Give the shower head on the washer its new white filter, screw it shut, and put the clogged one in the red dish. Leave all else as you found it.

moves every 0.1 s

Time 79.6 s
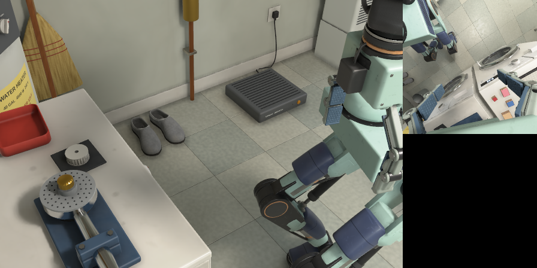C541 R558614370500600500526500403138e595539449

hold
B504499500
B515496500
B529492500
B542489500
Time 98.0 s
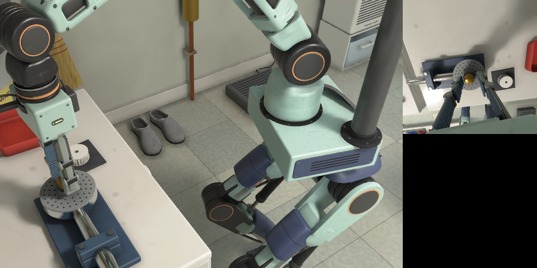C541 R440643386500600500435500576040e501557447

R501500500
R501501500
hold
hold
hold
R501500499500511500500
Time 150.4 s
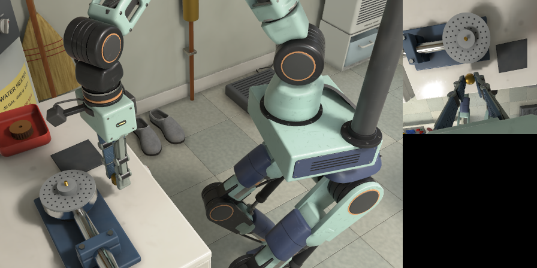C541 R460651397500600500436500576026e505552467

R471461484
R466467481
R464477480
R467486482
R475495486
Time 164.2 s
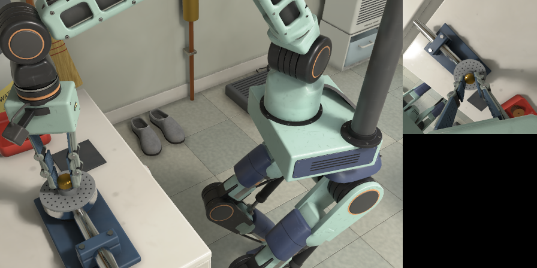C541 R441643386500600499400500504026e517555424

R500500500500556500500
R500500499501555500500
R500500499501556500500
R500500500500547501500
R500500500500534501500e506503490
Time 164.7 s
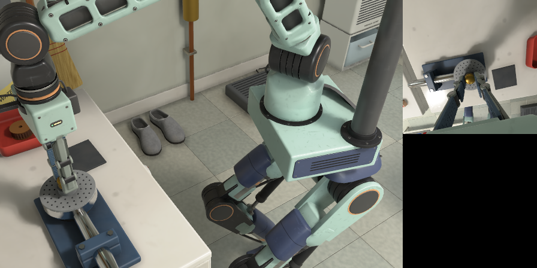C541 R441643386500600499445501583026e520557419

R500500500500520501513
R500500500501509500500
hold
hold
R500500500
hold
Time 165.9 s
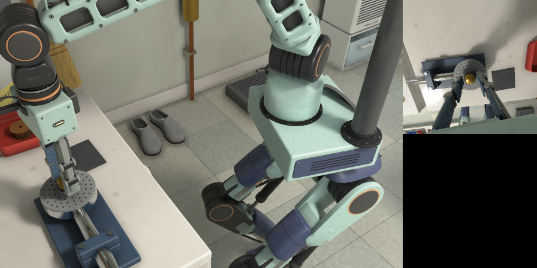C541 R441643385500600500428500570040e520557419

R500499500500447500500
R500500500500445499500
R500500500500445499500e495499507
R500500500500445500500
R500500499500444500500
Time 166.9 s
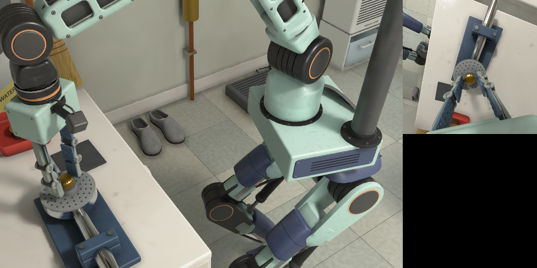C541 R441643386500600500470500405040e514554429

R500500500500445499500
R500500500500446500500
R500500500500446500500
R500500500500445499500
R500500500500445499500
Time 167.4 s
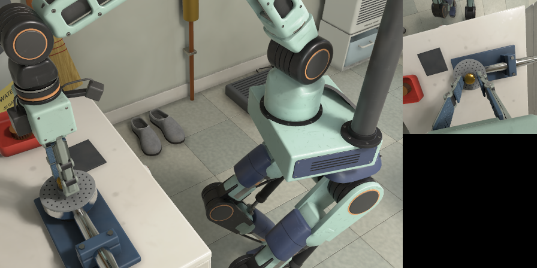C541 R441643385500600500567500425040e511554433

R500500500500445500500
R500500501500446500500
R500500500500446499500
R500500500500445499500
R500500500499444500500
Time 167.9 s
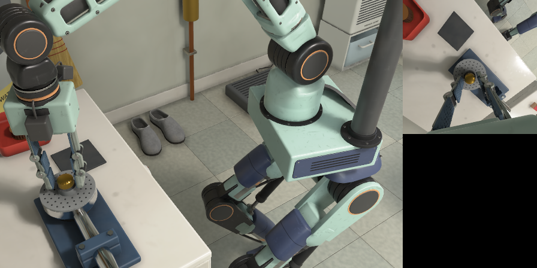C541 R441643386500600500598500517040e508555438

R501500500499445500500e497500506
R500500500500445500500
R500500500500444500500
R500500500500444500500
R500500500500446500500
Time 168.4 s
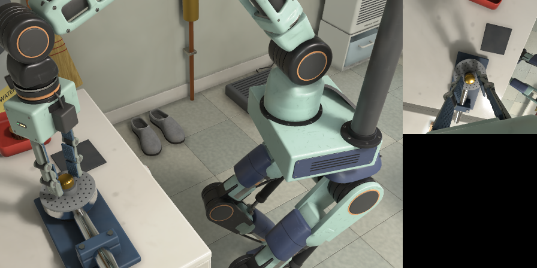C541 R441643386500600500536500593040e505555442

R500500500500445500500
R499500500500445500500
R500500500499447500500
R500500500499458500500
R500500500500472500500
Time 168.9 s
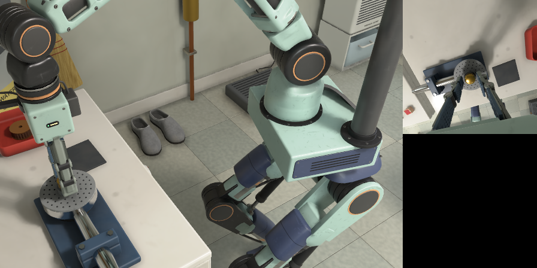C541 R441643386500600500445500584040e502556447

R500500500500486500500
R500500500e496502503
Re497501503
R500500500500500500460
hold
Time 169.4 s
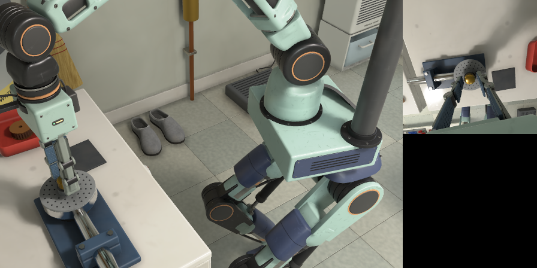C541 R441643386500600500435500576039e500557448

hold
hold
hold
hold
R500500500500502500500
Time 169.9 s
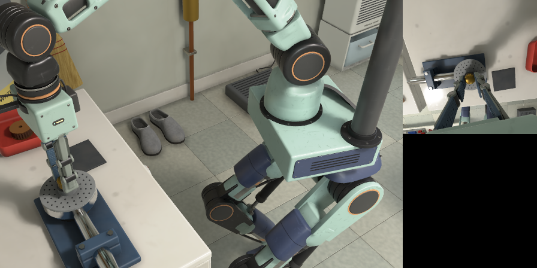C541 R441643386500600500435500576026e500557448

R500500500500512500500
R500501500500524499500
R500501500500538499500
R500501500500549500500
R500501500501554500500
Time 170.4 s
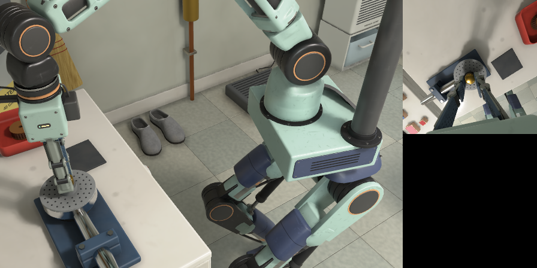C541 R441643386500600500483500599026e502556445

R500501500501555500500
R500501500500555500500
R500501500500554500500
R500501500501556500500
R500501500501556500500
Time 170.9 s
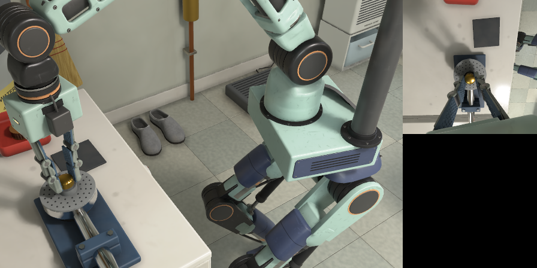C541 R441643386500600500575500566026e506555441

R500501500500555500500
R500501500500555500500
R500501500500555500500
R500501500500555500500
R500501500500555500500
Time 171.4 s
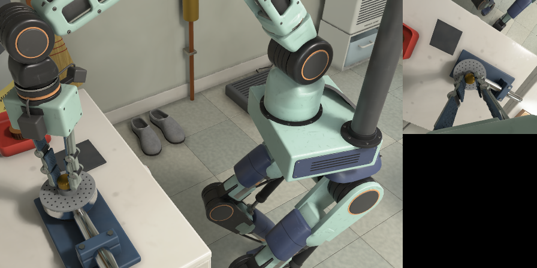C541 R441643386500600500595500469026e509554437

R500501500500554500500
R500501500500555500500
R500501500500555500500
R500501500500555500500
R500501500500555500500
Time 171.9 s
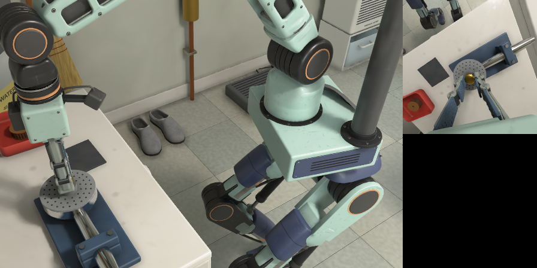C541 R441643386500600500523500403026e512554432

R500501500500555500500
R500501500500555500500
R500501500500555500500
R500501500500555500500
R500501500500555500500
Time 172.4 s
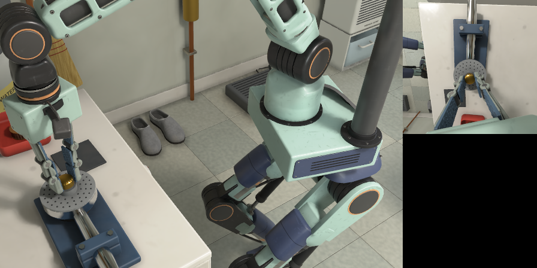C541 R441643386500600500428500430026e515555428

R500501500500555501500
R500501500500554501500
R500501500500554501500
R500501500501554501500
R500501500501554501500
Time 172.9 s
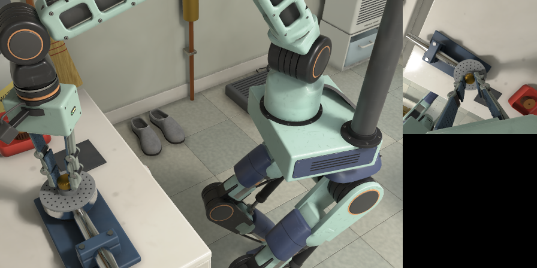C541 R441643386500600500403500525026e518556423

R500500500500555501500
R500500500500553501500
R500500500501541501500
R500500500501527501514e507505487
R500500500500513501500
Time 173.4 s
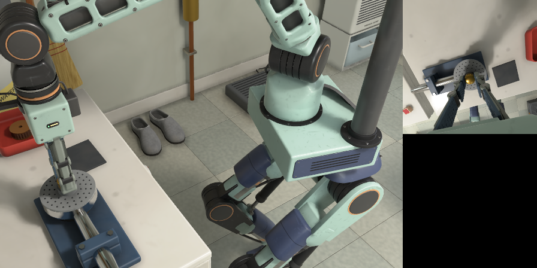C541 R441643386500600500452501588029e520558417

hold
R500500500501501500500
hold
hold
hold
hold
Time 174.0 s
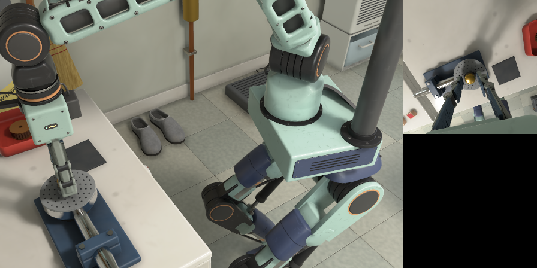C541 R441643385500600500456500590040e521558416

hold
R500500500500488500500
R500500500500475500500
R499500501500461500500
R500500500500451499500
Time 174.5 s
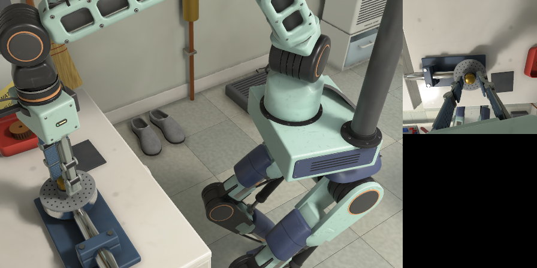C541 R441643386500600500422500562040e520557418

R500500500500446499500
R500500500500446500500
R500500500500445500500
R500500500500445499500
R500500500500446499500
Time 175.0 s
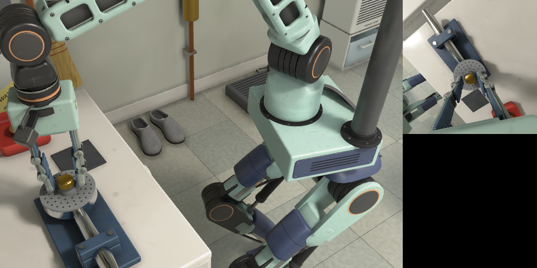C541 R441643385500600500406500466040e517556424

R500500500500446499500
R500500500500445500500
R500500500499446500500
R500500500500445499500
R500500501500445499500
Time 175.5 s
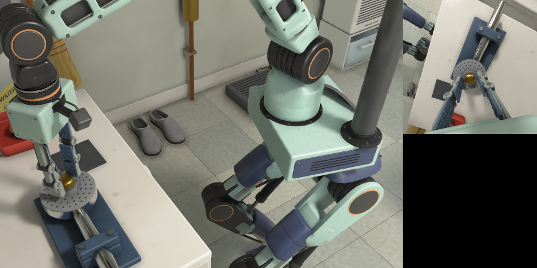C541 R441643386500600500480500402040e514555429

R500500500500444500500
R500500500500445500500
R500500500500445500500
R500501500500445499500e496500505
R500500500500445499500
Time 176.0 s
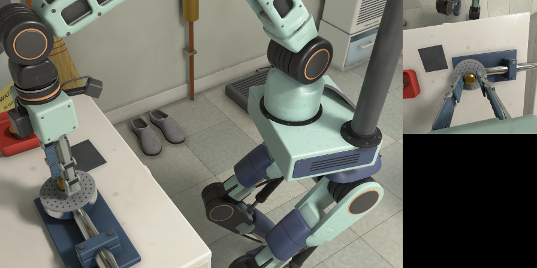C541 R441643386500600500574500432040e511554433

R500500499500445500500
R500500500500446500500
R500500500500445500500
R500500500500445500500
R500500501500445499500
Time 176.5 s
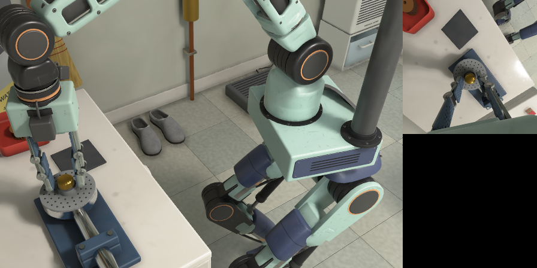C541 R441643386500600500596500528040e508554438

R500500500500445499500
R500500500500445500500
R500500500499445500500
R500500500499445500500
R500500500500445500500
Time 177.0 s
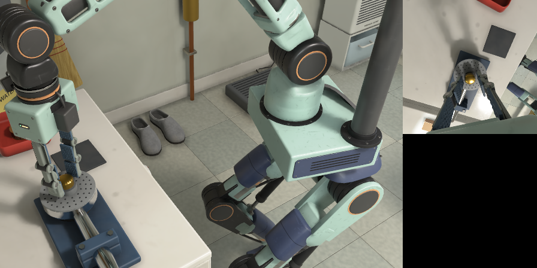C541 R441643386500600500526500597040e505555442

R500500500500445500500
R500500500500445500500
R500500500500448500500
R500500500500458500500
R500500500500472500500
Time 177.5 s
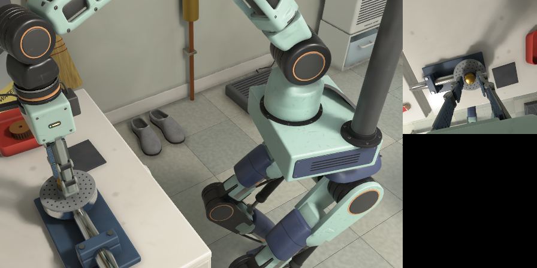C541 R441643386500600500441500581040e501557447

R500500500499487500500
hold
R500500500500500500500
R500500499500500500460
R500500500
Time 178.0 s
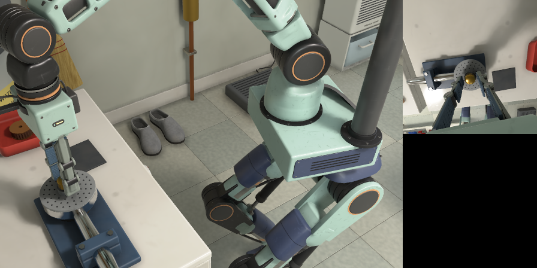C541 R441643386500600500435500576034e501557447

hold
hold
hold
hold
R500500500500502500500
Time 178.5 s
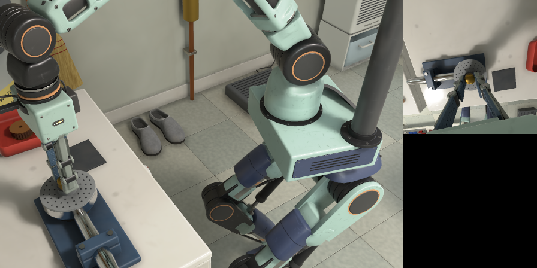C541 R441643386500600500436500577026e501557448

R500500500501511499500
R500500500501523499500
R500500500500538500500
R501500500500549501500
R501500500500554500500
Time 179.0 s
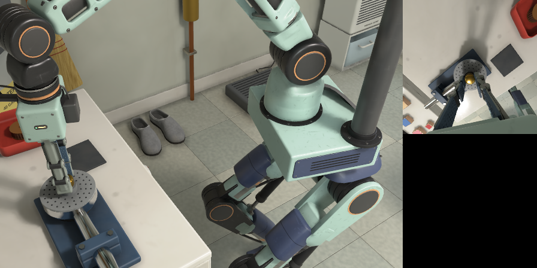C541 R441643386500600500493500600026e503556445

R500500500500555500500
R500500500501555500500
R500500500501555500500
R500500500500555500500
R500500500500554500500
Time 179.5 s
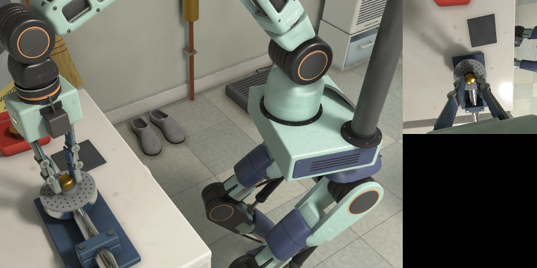C541 R441643386500600500581501558026e506555441

R500500499501555500500
R500500499501555500500
R500500499500555500500
R500500500500555500500
R500500500500554500500
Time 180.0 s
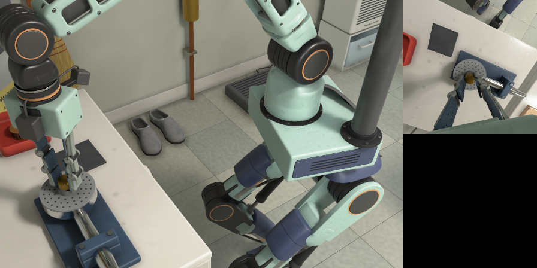C541 R441643386500600500592500460026e509554436

R500500500500554500500
R500500500500555500500
R500500500500555500500
R500500500500555500500
R500500500500556500500
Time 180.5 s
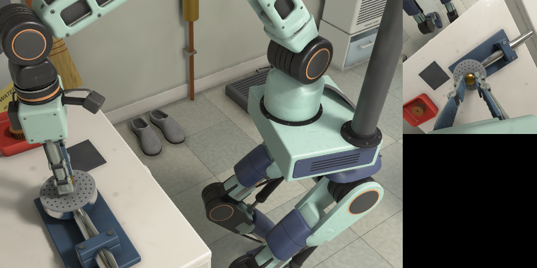C541 R441643386500600500513500401026e512554432

R500500500500555501500
R500500500500554501500
R500500500500555500500
R500500500500555500500
R500500500500554500500
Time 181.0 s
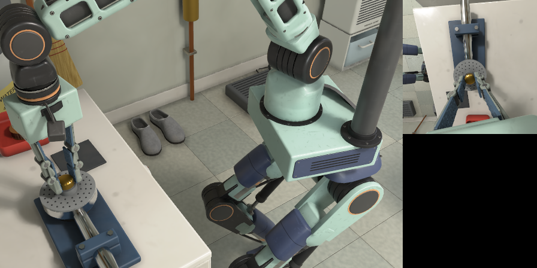C541 R441643386500600500422500437026e515555427

R500500500500554501500
R500500500501555501500
R500500500500554500500
R500500500500550500500
R500500500500544501500
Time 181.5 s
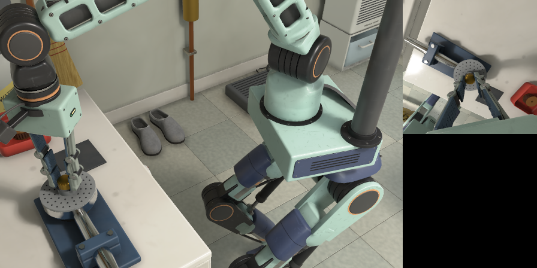C541 R441644386500600500404500528026e518556423

R500500500501538501500
R500500500500533500500
R500500500500530500500
R500500500500527500500
R500500500500526500500
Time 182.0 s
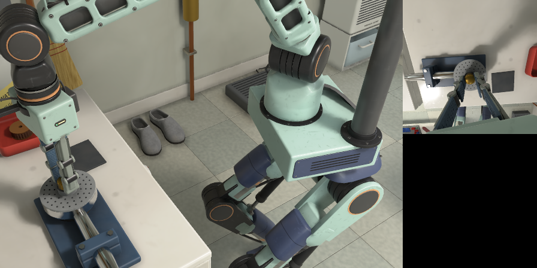C541 R441644385500600500433500574026e519557419

R500500500500524500500
R501500500500521500500
R501500500500516500500e505503491
R500499500501509500500
R500499499501504501500
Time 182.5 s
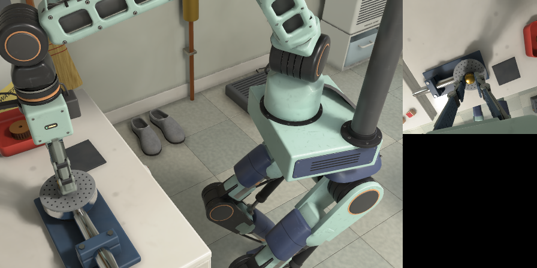C541 R441644386501600500455500589026e521558416

hold
hold
R500500500500507500500e507509483
R500500500500514500500e513520467
R500500500501515500500e513524464
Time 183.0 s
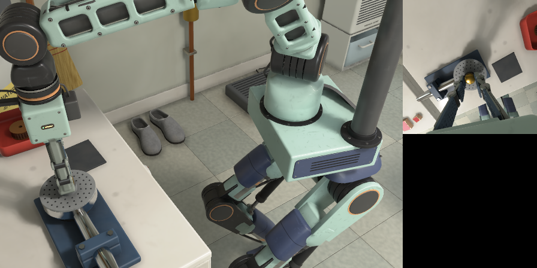C541 R441644386501600499467501594026e524562410

R500500500501512501500e511523468
R500500500501507501500
hold
hold
R500500500501502500520
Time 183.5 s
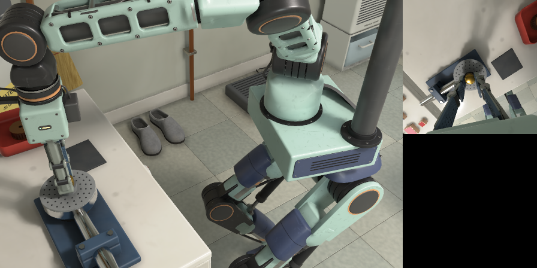C541 R441644386500600499474500597026e527567402

hold
hold
R500500500500500500500
hold
hold
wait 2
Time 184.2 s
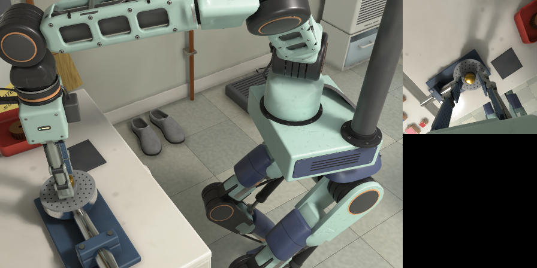C541 R441644386500600500475500597046e527568402

R501492500500500500540e501502498
R501483500500500500540e502501499
R503472502500500500540e504497502
R506464505500500500540e506493504
R512461508500500500530e511488507
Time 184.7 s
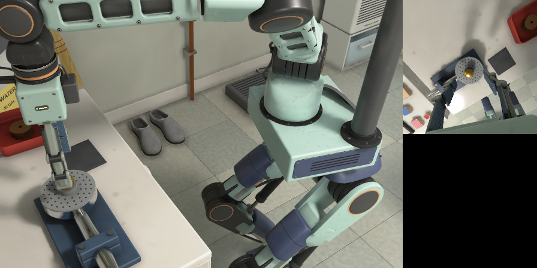C541 R442632387500600500475500597084e528566402

R517464511e515485510
R518472512
R516483511
R510492506
hold
